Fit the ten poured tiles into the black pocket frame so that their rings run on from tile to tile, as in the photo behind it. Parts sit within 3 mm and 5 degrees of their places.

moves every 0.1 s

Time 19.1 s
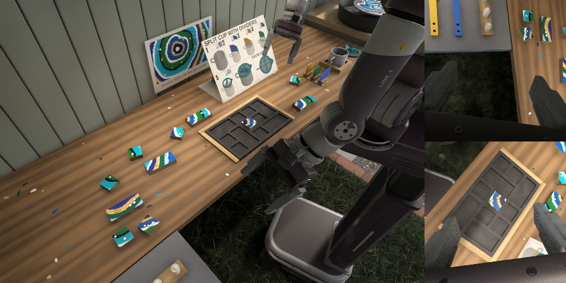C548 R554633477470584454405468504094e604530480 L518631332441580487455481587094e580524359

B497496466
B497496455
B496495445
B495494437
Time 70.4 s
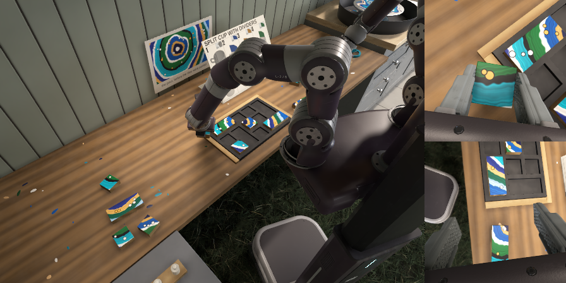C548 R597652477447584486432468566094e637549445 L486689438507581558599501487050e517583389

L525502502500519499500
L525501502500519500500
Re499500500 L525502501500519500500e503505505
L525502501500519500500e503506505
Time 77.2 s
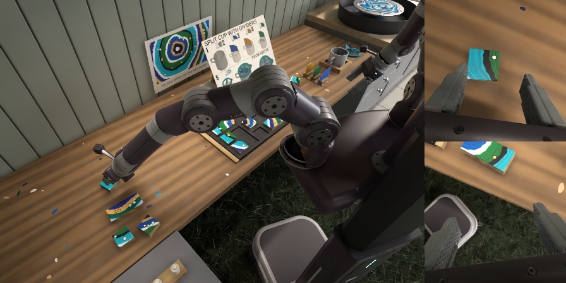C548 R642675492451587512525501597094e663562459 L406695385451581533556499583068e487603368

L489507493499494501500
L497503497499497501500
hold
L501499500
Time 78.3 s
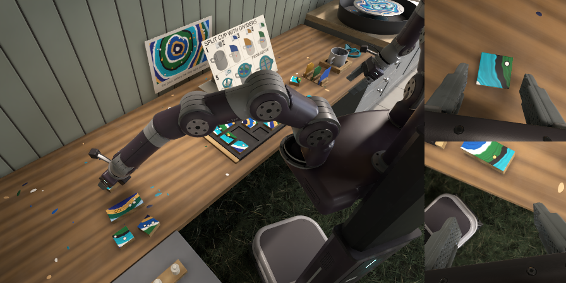C548 R642675492451587512525501597094e663562459 L403697383449581530551501586068e486606368

hold
hold
L496508503
L491518507500500499500
L490519507
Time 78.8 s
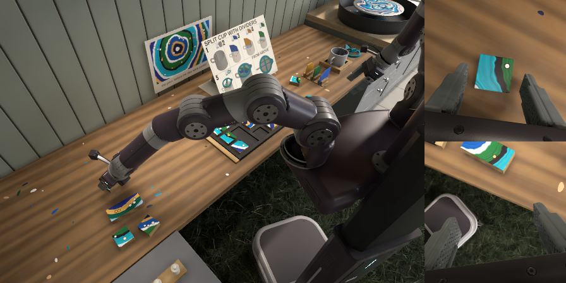C548 R643675492451586512525501597094e664562459 L401701385450581530551500586068e483610369

L491515506
L494509504
L498503501500500501460
L500498500500500501460
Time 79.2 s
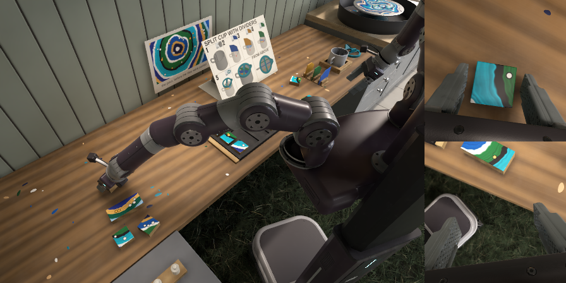C548 R642675492451587512525500597094e664562459 L397706387450581530551500586056e482616370

L501497500500500500460
L501497500500500500490
L501498499500500500490
L501499499500500500490
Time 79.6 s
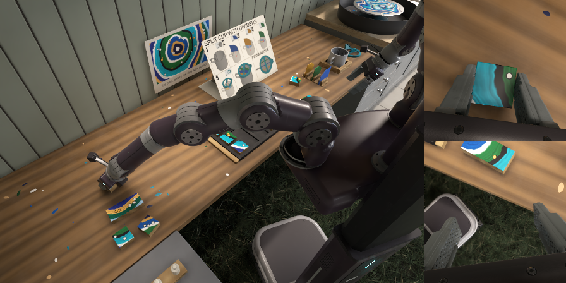C548 R642675492451587512525501597094e664562459 L397706387450581529551500586050e482616370

hold
hold
hold
L501485499
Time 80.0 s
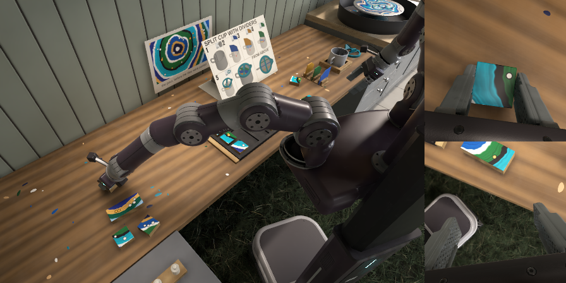C548 R642675492451587512525500597094e664562459 L398705387450581529551500586050e481616370

L503472500500499500500
L513468504500497500500
L524471510500494500500
L537477515500491500500
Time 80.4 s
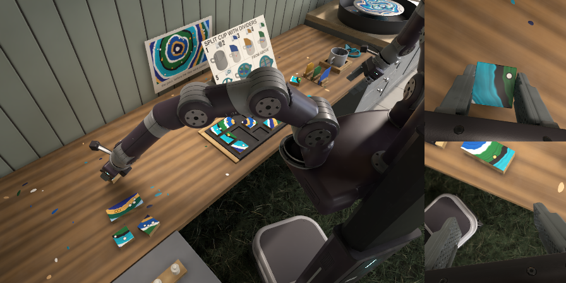C548 R642675492451587512525500597094e664562459 L404693390447581526545501589050e485602372

L546483519500489499500
L551488520501488499500
L551491520501488499500
L551493520500488499500
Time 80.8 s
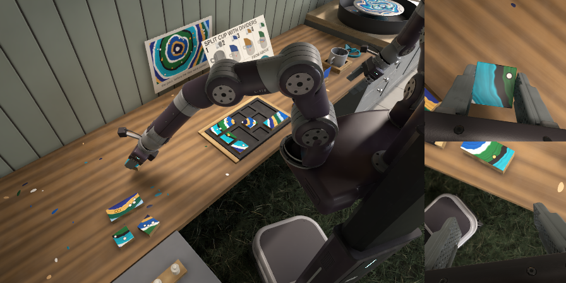C548 R642675492451587512525500597094e664562459 L424688398443581516528500596050e502592380

L552494520500488499500
L551495519500488499500
L551496519500488499500e535488514
Re501499501 L551497520500488499500e527484515
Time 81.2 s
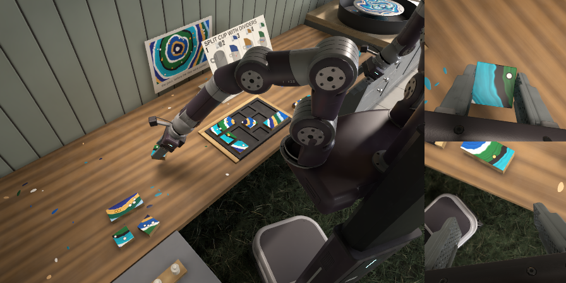C548 R643675492451587512525501597094e664562459 L443686406442581507512500599050e520587385

Re500500499 L550497520501488500500e520482518
Re500501498 L550498520501488499500e516481521
Re499500499 L550498520501488499500e513482525
Re499500500 L550499520500488499500e512484529
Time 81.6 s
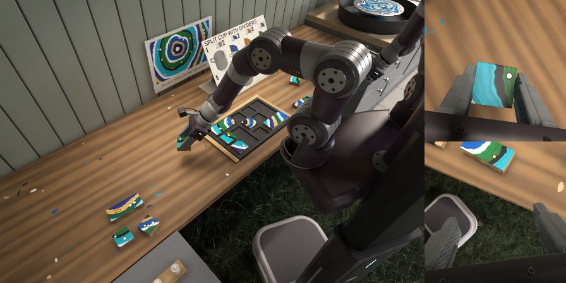C548 R643675492451587512525500597094e663562459 L467684416441581495492500600050e529579394

L550500520500488499500e515490528
Re501499501 L551502520500487499500e518495527
L551502519500487499500
L551503519500488499500
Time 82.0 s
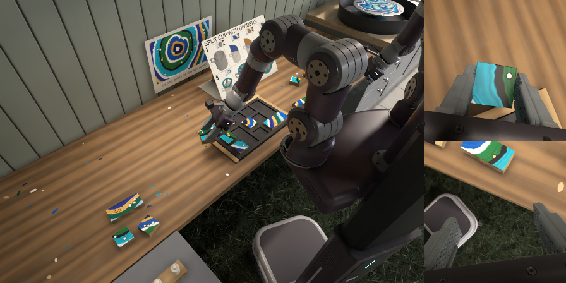C548 R643675492451587512525501597094e664562459 L489685425443580484473500596050e536576405

L551503519501488499500
L550504519501487499500
L551505519500487499500
L551506520500488499500
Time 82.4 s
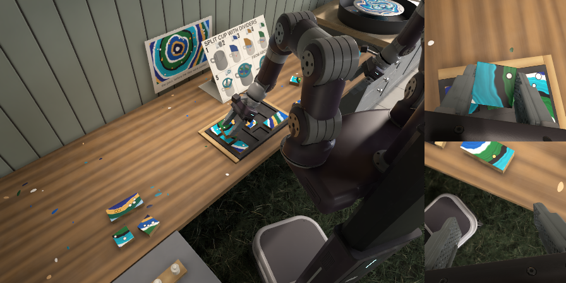C548 R643675492451587512525500597094e664562459 L508686433445580475458499591050e547578416

L551507520500488498500
Re500500499 L551507519500487498500e524510526
Re499501499 L551508519501487499500e525509529
Re501501499 L547511518501489499500e523510530
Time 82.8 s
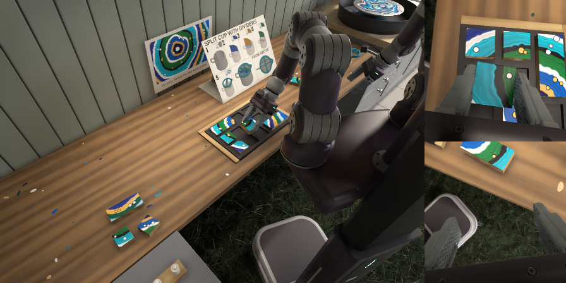C548 R643675492451587512525501597094e663562458 L532690443451580465441499580050e558582427

L541514515500490498500e521514526
L531516511500492499500e516517520
Re500500501 L521517507501495499500e511516516
L511515503501497499500e506513510
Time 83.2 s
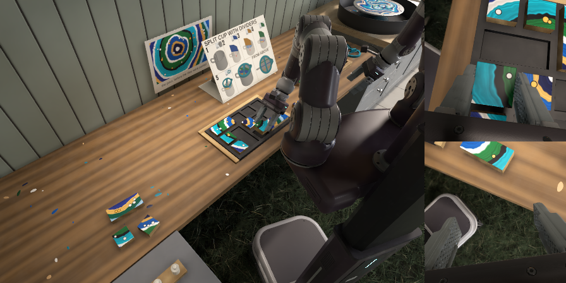C548 R643675492451586512525501597094e664562459 L544697448456580460433500574050e565589437

L503511500e502509506
Re500500500 L500506500e500504506
L499504499e500503504
Le500502502
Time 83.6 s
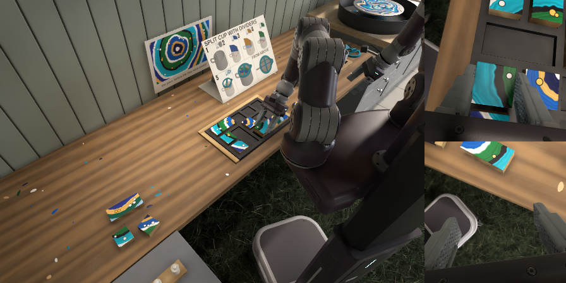C548 R643675492451586512525501597094e664562458 L544700448456581460432500574050e566591439

hold
hold
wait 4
L498500499
hold
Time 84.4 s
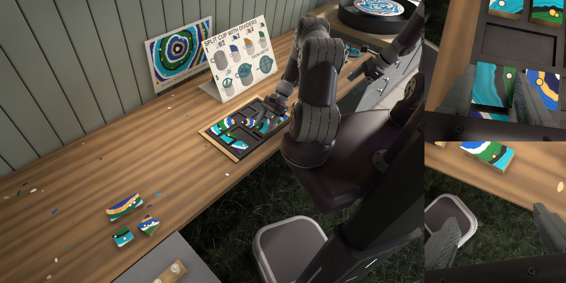C548 R643675492451586512525501597094e664562459 L544699448456581460432500574050e566591439

hold
hold
L499500498
L497502498500500499500
L497504498
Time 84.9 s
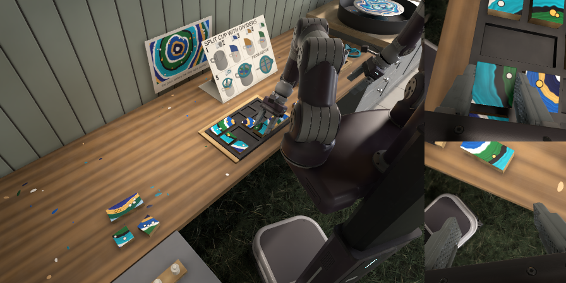C548 R643675492451586512525501597094e664562459 L543700448457581460432500574050e565592439

L498505499
L499505499
L500505499
L500504499
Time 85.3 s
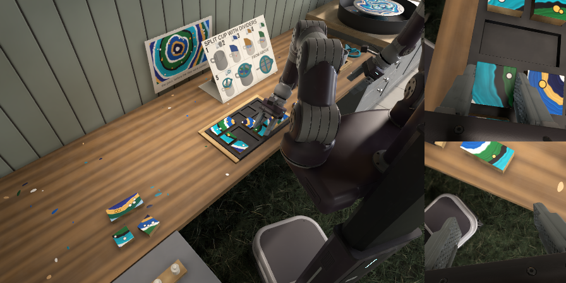C548 R643675492451586512525501597094e664562459 L543703448457581460432501574050e565594440

L499502499
hold
hold
L499499499500500500500
hold
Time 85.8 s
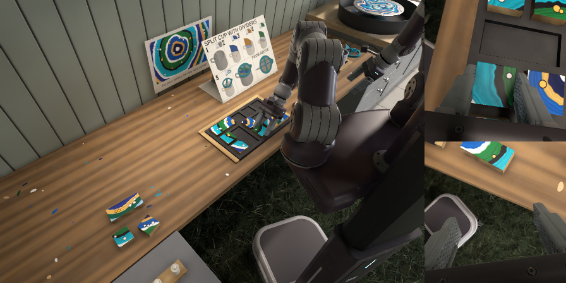C548 R643675492451586512525501597094e664562459 L543703448457580459432501574050e565594440

hold
hold
L500500499500500500510
L500500499500500500505
hold
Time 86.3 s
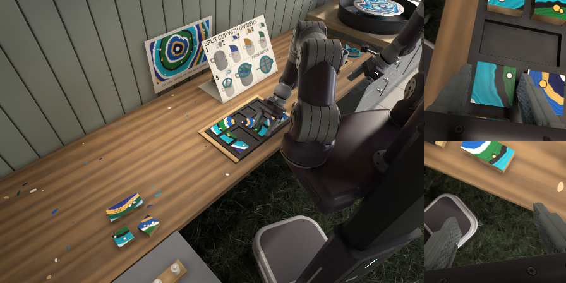C548 R643675492451586512525501597094e664562459 L543703448457580459432501574055e565594440

hold
L499496499
L499486498
Re500500500 L497477497501500499500e498477497
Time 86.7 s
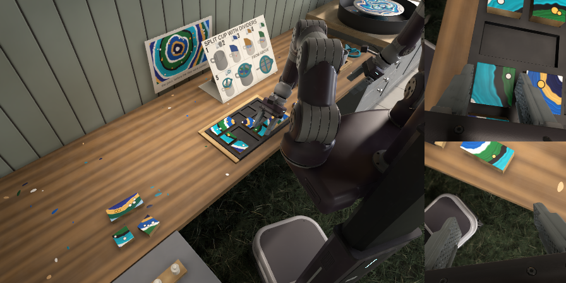C548 R643675492451586512525501597094e664562459 L543702448457580459432501574055e565592439

L488474491
L477475484501501499500
L466480476502501498500
L458485471503501497513
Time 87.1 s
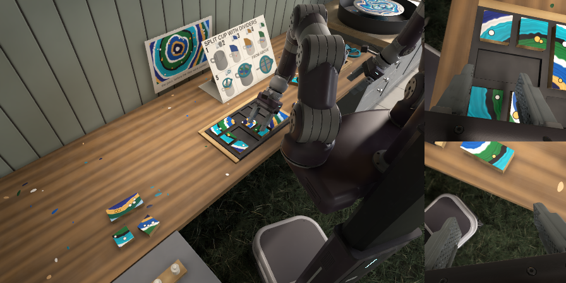C548 R643675492451586512525501597094e664562458 L534691442458583462433501574055e558580434

L455489469502501497500
L455492468502501498500
L456494468502501498500
L456494469503501498500
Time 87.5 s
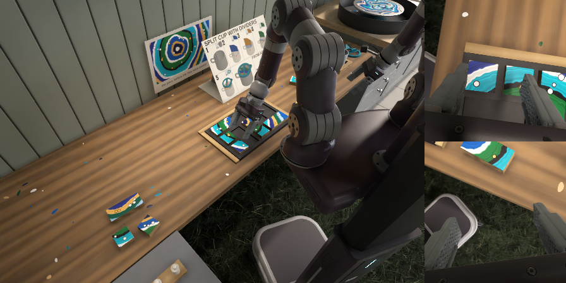C548 R643675492451586512525501597094e664562459 L515687428462586466434501575068e543572425

L455495469503501498500
L455496468502501498500
L455497468502501498500
L455497469502501498500
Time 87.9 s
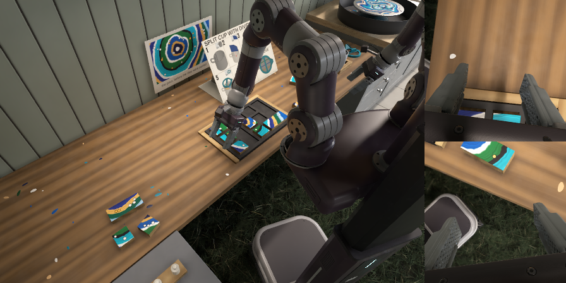C548 R643675492451586512525501597094e664562459 L497686415466589471435501576068e529568414

L455497469502501498500
L455498468502501498500
L455500468503501498500
L455501468502501498500
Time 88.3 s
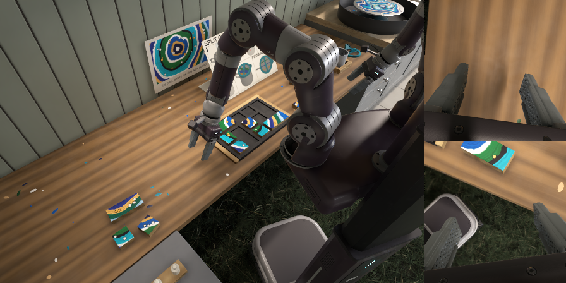C548 R643675492451586512525501597094e664562459 L480686404470592474436501577068e515567402

L455501468502501498500
L455502469502501498500
L455503469502501498500
L455503469502501498500
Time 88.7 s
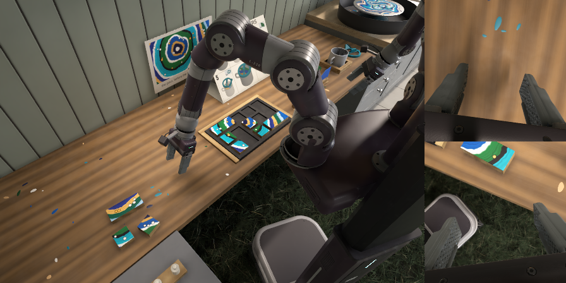C548 R643675492451586512525501597094e664562459 L459687389475594479438501578068e502569391

L455504468503501498500
L455505468503501497500
L455506469502501497500
L455507469502501498500
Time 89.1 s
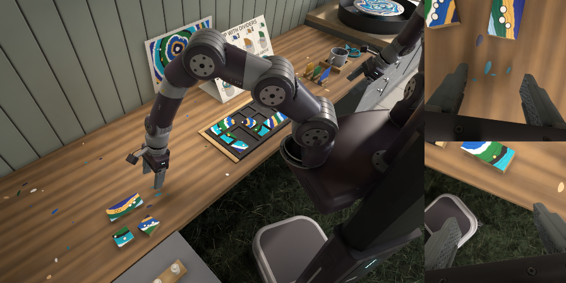C548 R642675492451586512525501597094e664562459 L440690376480596483439501579068e490575380

L456509469502501498500
L458511470502501498500
L467512476502501499500
L478511484502500500500
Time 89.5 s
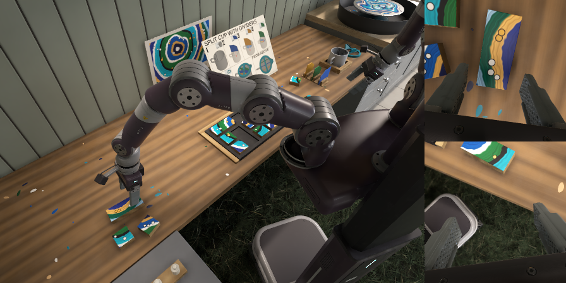C548 R642675492451587512525501597094e664562459 L425694365483598486440501580068e482589371

L490507492501500500500
L497503497
hold
hold
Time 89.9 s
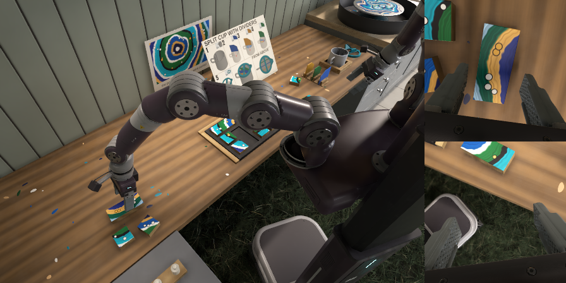C548 R642675492451587512525501597094e664562459 L420697362484598488440500580068e481593370

hold
hold
hold
L502498500
L503498500
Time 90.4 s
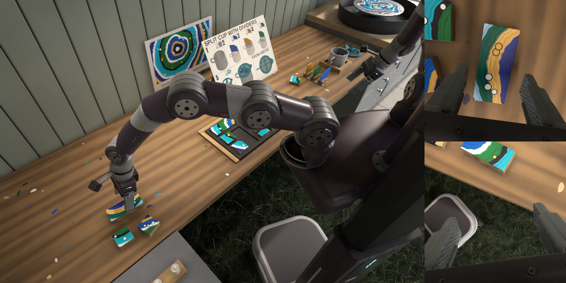C548 R642675492451587512525500597094e664562459 L420697362484598488440500580068e481593370

hold
hold
L500501499
L499509498
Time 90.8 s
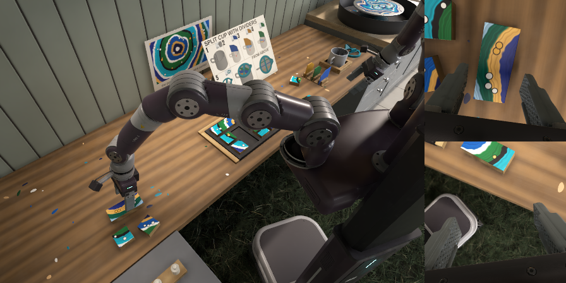C548 R642675492451587512525500597094e664562459 L421698362484598488440500580068e481593370

L498518497499500499500
L498521497
L498517498
L500510498
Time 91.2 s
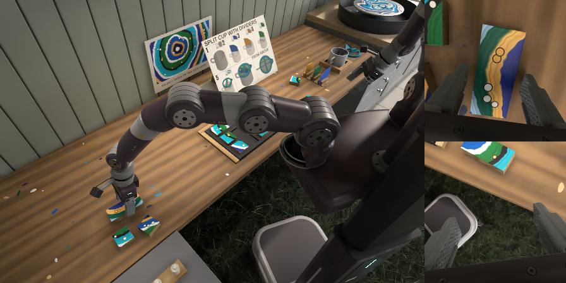C548 R642675492451587512525500597094e664562459 L419706361485598487440502580068e479601370

L501504499500500501460
L501499499500500501460
L501497500501500501460
L501497499501500500490
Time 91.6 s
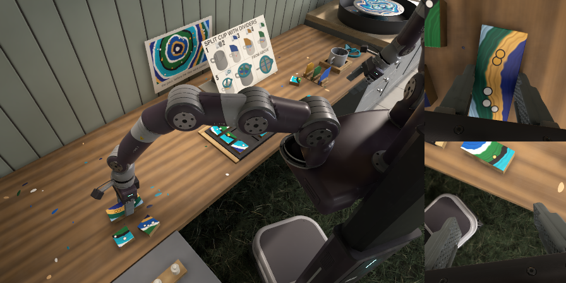C548 R642675492451587512525500597094e664562459 L419707361484598487440501580050e479602370

L501498499500500500490
L501499499500500500490
L501498500
hold
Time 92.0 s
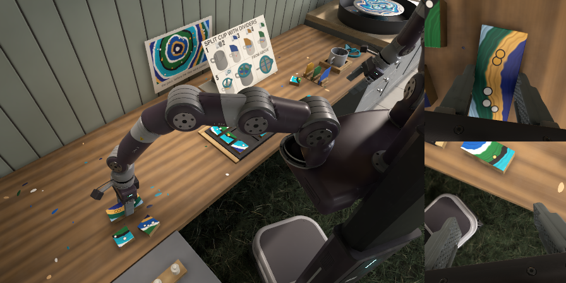C548 R642675492451587512525500597094e664562459 L419707361485598487440501580050e479602369

hold
hold
L501486499
L503473501500499500500
